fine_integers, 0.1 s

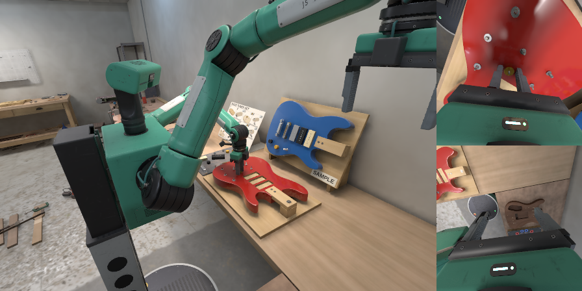R 387 -569 543, 0 0 -100, 0 -100 0, 110. L 504 38 82, 0 0 -100, 89 46 0, 30. Base. Camera -19 -737 655, 42 81 -41, 87 -49 -6
38670,-56910,54251,-31403,-2,33,11000,50406,3818,8162,-16308,-26831,15,2974,0,0,0

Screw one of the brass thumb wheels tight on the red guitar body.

38688,-56894,54263,-31410,-5,22,11000,50498,3861,8179,-9460,-29930,18,2974,-10,3,-1
